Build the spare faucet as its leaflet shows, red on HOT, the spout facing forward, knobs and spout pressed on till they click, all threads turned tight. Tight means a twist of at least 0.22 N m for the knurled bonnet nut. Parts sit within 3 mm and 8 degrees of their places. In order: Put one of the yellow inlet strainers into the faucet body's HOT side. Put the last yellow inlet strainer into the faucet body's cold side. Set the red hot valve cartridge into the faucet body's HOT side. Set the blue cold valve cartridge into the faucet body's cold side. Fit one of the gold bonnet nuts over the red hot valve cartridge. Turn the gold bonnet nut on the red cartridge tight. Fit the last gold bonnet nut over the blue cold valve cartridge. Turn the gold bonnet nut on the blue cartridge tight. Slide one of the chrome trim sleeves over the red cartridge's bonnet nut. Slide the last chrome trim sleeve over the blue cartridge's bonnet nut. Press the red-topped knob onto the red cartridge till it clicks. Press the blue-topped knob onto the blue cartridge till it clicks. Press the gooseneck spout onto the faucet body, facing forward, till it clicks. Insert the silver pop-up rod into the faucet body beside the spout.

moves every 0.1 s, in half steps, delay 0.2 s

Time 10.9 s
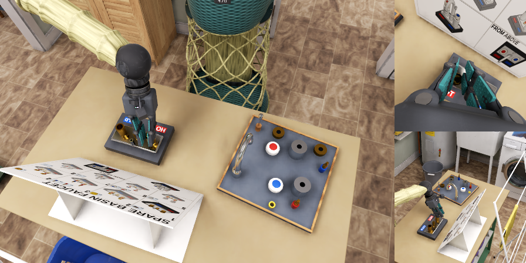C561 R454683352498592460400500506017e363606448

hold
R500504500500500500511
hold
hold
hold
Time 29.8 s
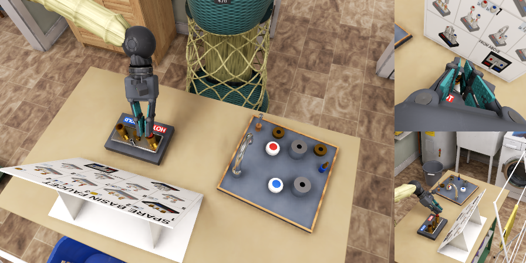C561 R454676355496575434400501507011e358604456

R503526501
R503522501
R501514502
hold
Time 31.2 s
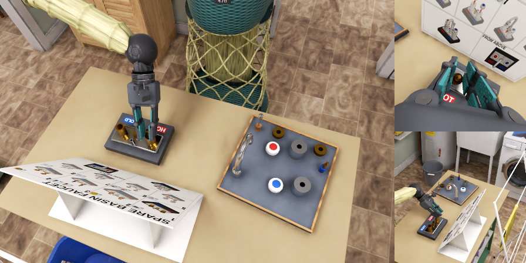C561 R454682355496575434400500507022e358606455

R531430495500490500500
R559432489500484500500
R586446481501482502500
R602458478500482500500
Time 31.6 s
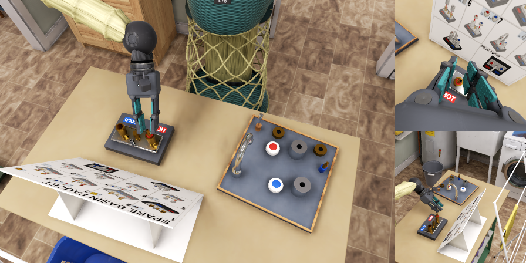C561 R460668354500575434400501500025e361599455

R607472480500486500500e561474435
R609480479500488500503
R608486478500486500500
R611488479500486500504
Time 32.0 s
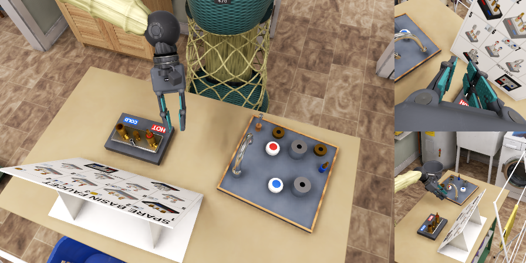C561 R483661349507576435401500489025e374592441

R611490479499488498500
R611496479499490498500e576496440
R609500479500490500500e579500441
R609502479500488500500
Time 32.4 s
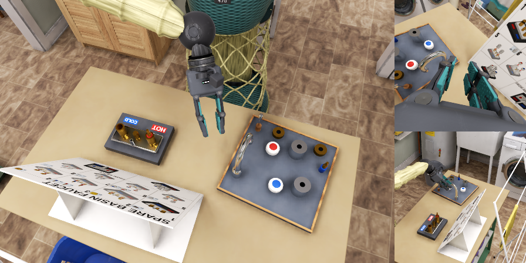C561 R508659344513576436402500480029e392589427

R611504479499488498503
R611506479497490499500
R608512478497488499500
R607516478500488500500
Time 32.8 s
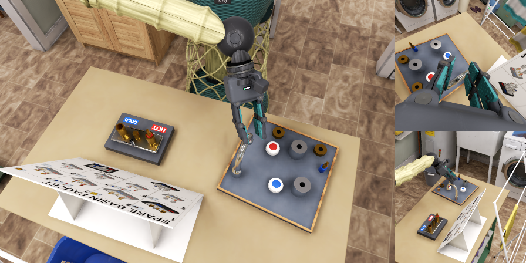C561 R532660339518576438404500472032e411589415

R607520478500488500500
R607524480499488498500e583528460
R605530479499486498500e579536462
R600538479499486498500e581538466
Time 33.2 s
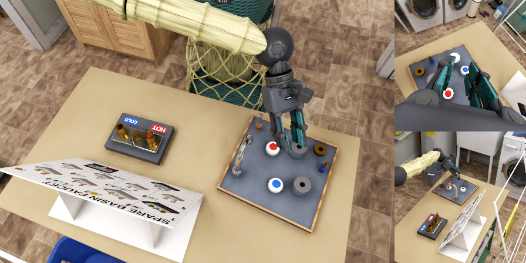C561 R556664334524576440407500463032e430592406

R592548481497486499500e575542471
R581556485498484501500e563548474
R559558489500484500500e543548478
R533550492499488498500e522538486
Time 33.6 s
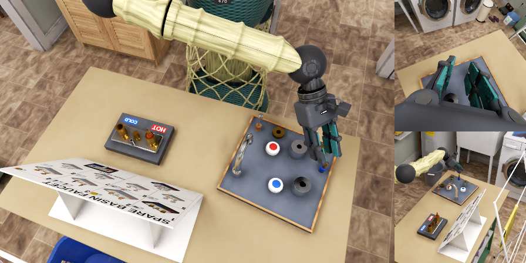C561 R577675330530576443412500453032e448602399

R512530497
hold
R498500501
hold
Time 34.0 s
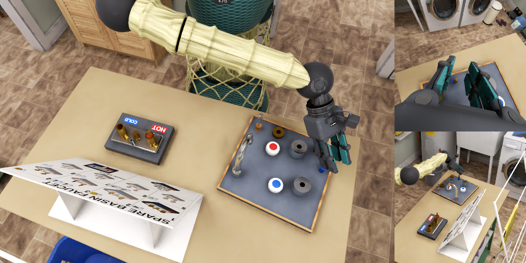C561 R582682329534576444414501448032e451607397

hold
R499518503
R500536504
R502542504500498500500
R501536502500498500488
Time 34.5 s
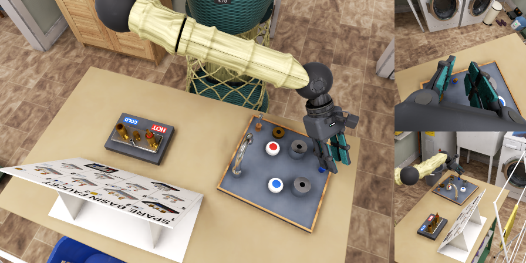C561 R582684330534576444414501448032e451609396

R500522500
R500510500
hold
hold
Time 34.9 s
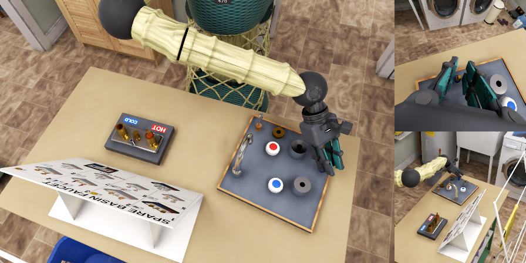C561 R582691330535576445415501448020e451612395

R498498501500500500489
hold
hold
R503500501
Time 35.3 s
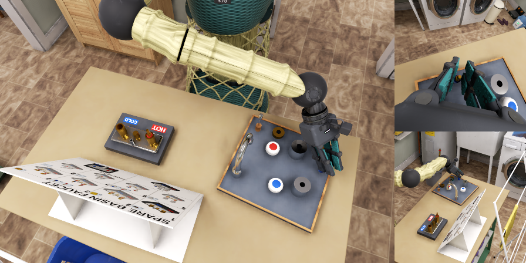C561 R581691330535576445415501448011e451612395

hold
hold
hold
R494472501500504500500
R486444502500508500500
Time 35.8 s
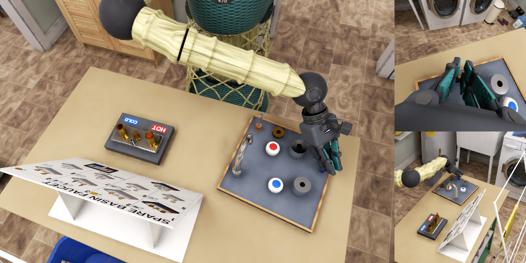C561 R582691330535576445415501448011e451612395

R467424508500512500500
R449418514500514500500
R430422514500516500500
R418430517500516500500
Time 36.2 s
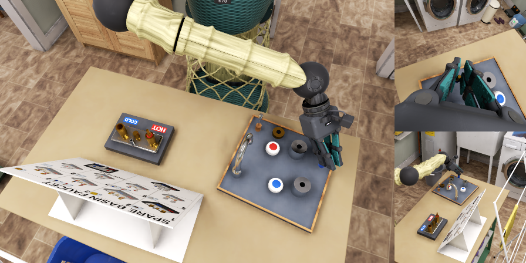C561 R576679331531576442411501454011e446602399

R410440519500514500500
R403448519501514502500
R400458521503514501500
R398464522502512499500
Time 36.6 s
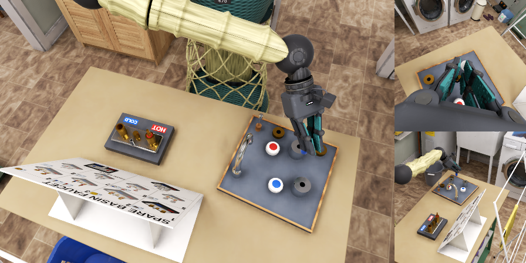C561 R558664335524575439407501464011e430591406

R396470523500512500500e414484543
R393474522501512502500e415486545
R393480522501512502500e418488548
R393482522501512502500e416490553
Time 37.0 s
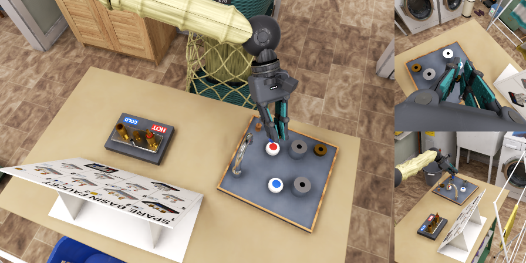C561 R536656340519575437404501473011e411587416

R391486525502512499500
R390490523502512499500
R389494521501512502500
R392496522501512502500
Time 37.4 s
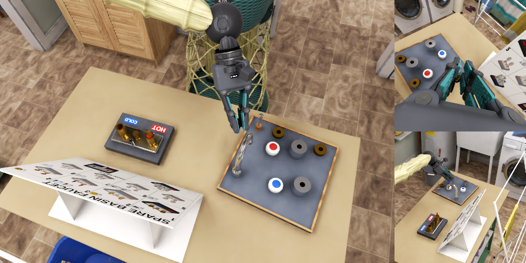C561 R512653345513576436402501481011e392586428

R392498524501512502500
R392502524501512502500e425520562
R390506523501512502500
R392510522502512499500
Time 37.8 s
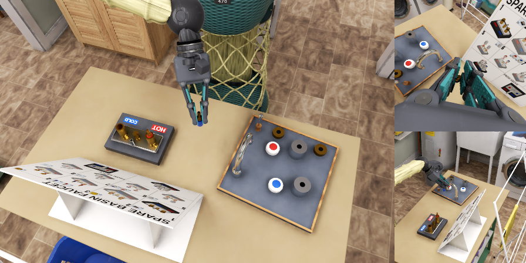C561 R488652350507576435401500490011e375588443

R394512523502512499500
R394514523501514502500
R396520523501514502500
R398526522501514502500e445538568
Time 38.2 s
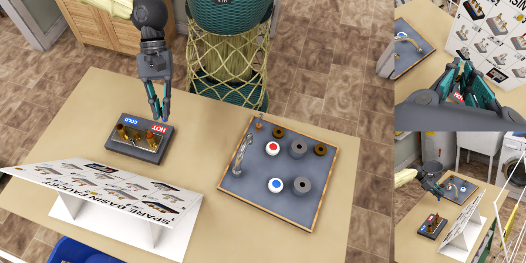C561 R464654356502576435400501499011e360594459

R402532520500516500500e453546561
R411538520500516500500
R427542518501516502500
R444542512501516502500
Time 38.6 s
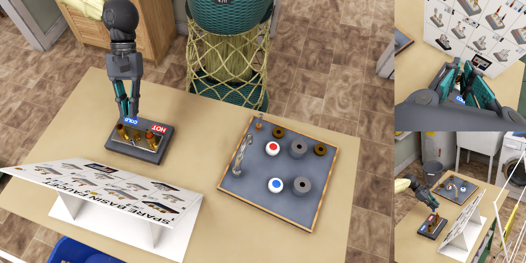C561 R442660360494576435400501510011e350603473

R464542507501512502500
R480540505500510500500
R493532503
R498520501
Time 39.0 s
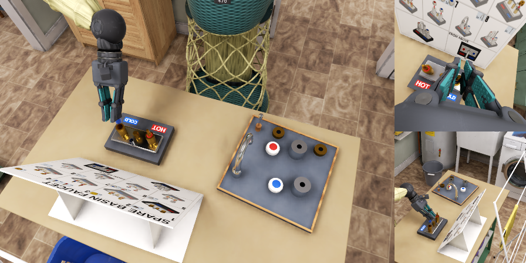C561 R430670363488576436402500520011e347608477

R503508501
R503502501
hold
hold
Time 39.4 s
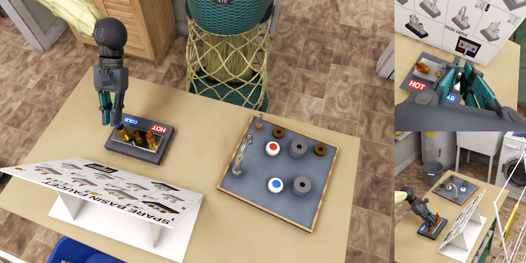C561 R430674363487576436402501521011e347609476

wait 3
R502498499
hold
R503498501
hold
hold
R502504499
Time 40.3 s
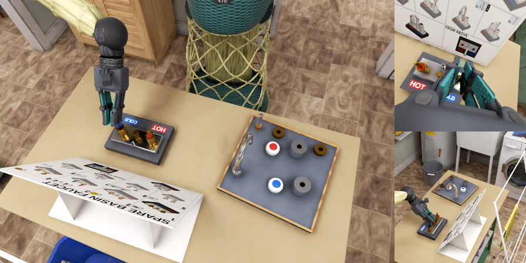C561 R430673363487576436402501521011e347609476

R502510499
R500514500
R500512500
R501516502
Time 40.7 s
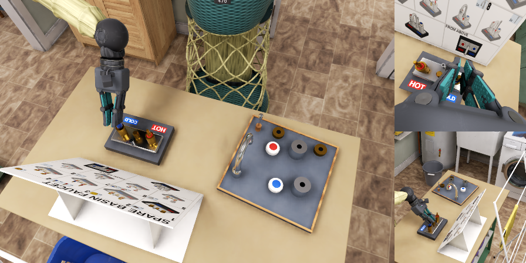C561 R430675363487576436402501521011e347609476

R503520501
R502524499
R502522499
R503514501
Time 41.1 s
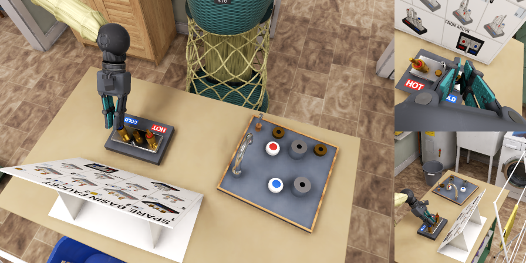C561 R430680363486576436402501521011e347611475

hold
hold
hold
R502498499500500500511
hold
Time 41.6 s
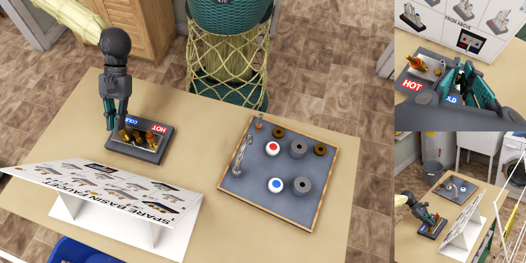C561 R430682363486576436402500521011e347611474

hold
hold
hold
R501500502
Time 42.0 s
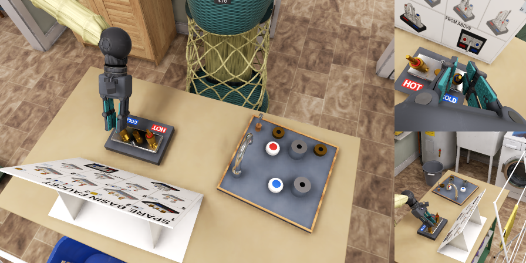C561 R430682363487576436402501521022e347611474

hold
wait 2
R500470500
R502442499501498502503
R515438500506488504500e504476505
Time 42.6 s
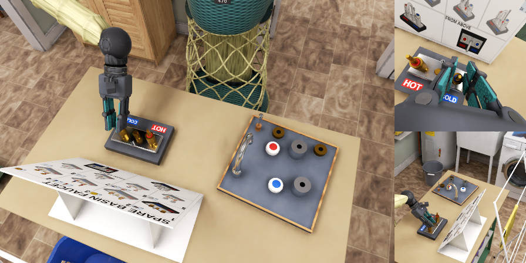C561 R430679363486576436402501521022e347610475

R530448499512476508506
R548458498515470509500
R565464499515468509504
R583468500515468509500
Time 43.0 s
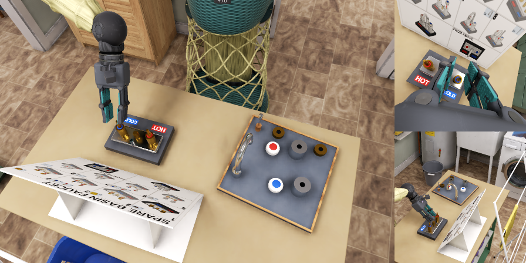C561 R436667363492580440400495506029e349604474

R598472500515466509503
R607480498515468509500e553460432
R611484498515470509503e560464425
R611490498515470509500e565466425
